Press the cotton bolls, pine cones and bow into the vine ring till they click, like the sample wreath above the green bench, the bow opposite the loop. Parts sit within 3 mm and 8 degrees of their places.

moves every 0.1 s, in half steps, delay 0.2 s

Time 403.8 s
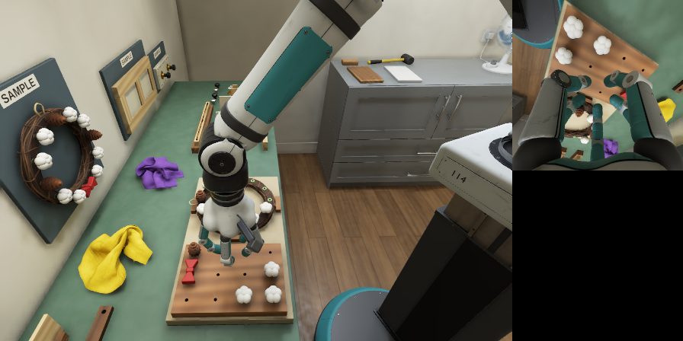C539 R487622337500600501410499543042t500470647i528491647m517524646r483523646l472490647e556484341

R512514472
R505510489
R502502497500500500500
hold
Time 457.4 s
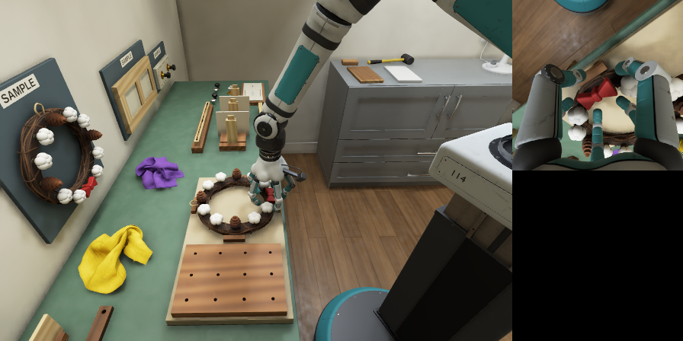C539 R509645403500600500400500498067t500459647i551484647m524534647r475534647l451484647e556495379

R503496499i497501500l503501500
R503478499i497501500l503501500
R503456499i497501500l503501500
R503430499i497501500l503501500
R503412499t500497500i500500499m502502500r499502500l500500499
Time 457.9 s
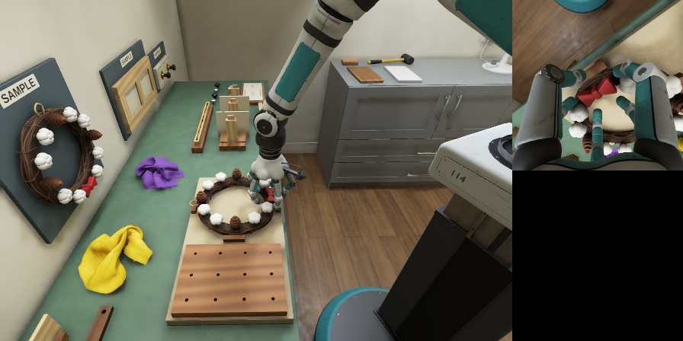C539 R509642403500600500400500498068t500459647i547485647m524534647r475534647l455485647e556493378

R503400499t500494500i504499500m504505500r497505500l496499500
R506396499t500494500i504499500l496499500
R513394499i502499500l498499500
R526398498i499500500
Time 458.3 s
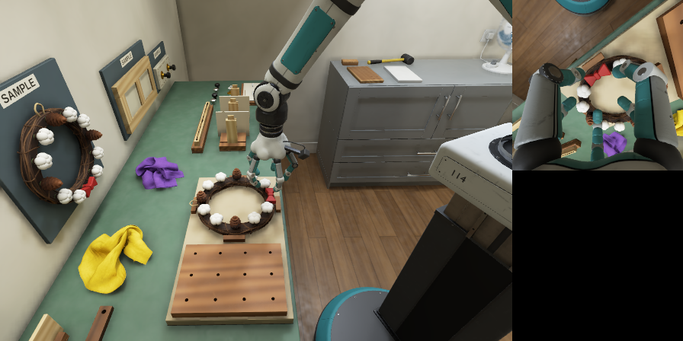C539 R509623403500600500400500498074t500455647i547485647m527536647r474537647l455485646e564482374

R544408499
R563420500i497501500
R577438501
R579454501
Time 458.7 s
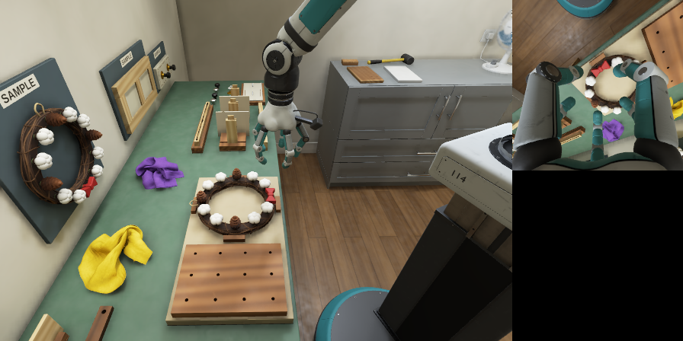C539 R516603402500600500400500498080t500452647i548485647m528538647r472539647l454485646e578470368

R563472500
R543484498
R522494500
R507498500
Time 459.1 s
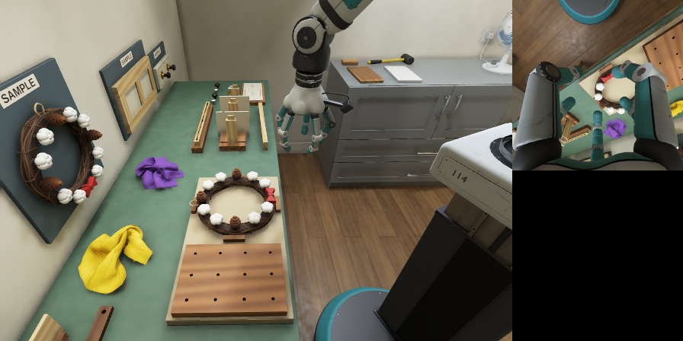C539 R530594403500600500400500498080t500452647i546485647m528538647r472539647l454485646e592462363

hold
hold
hold
hold
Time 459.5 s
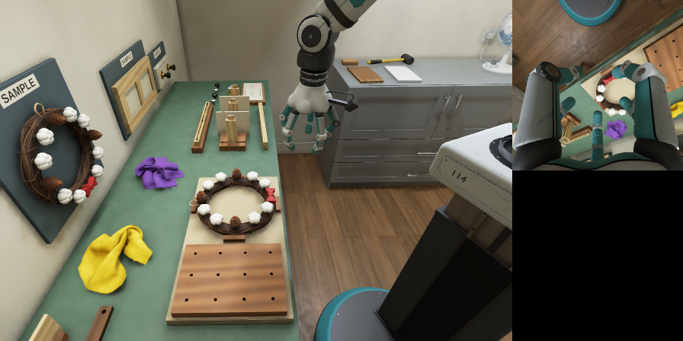C539 R532594403500600500400500498080t500452647i546485647m528538647r472539647l454485646e594461363

R500500500
hold
hold
R501498498
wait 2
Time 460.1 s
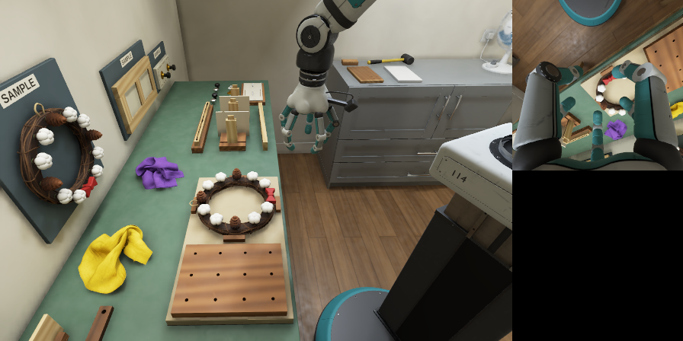C539 R531594403500600500400500498080t500452647i546485647m528538647r472539647l454485646e594461363

hold
hold
hold
hold
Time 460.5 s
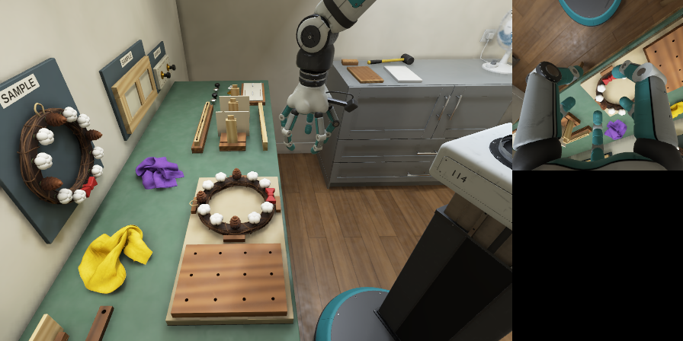C539 R531594402500600500400500498080t500452647i546485647m528538647r472539647l454485646e594461363

hold
hold
hold
hold
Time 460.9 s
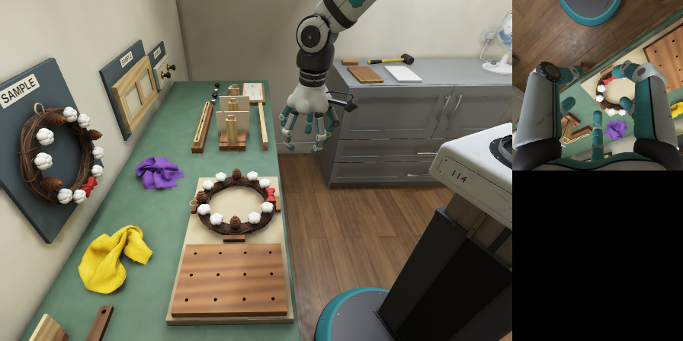C539 R531594402500600500400500498080t500452647i546485647m528538647r472539647l454485646e594461363

done
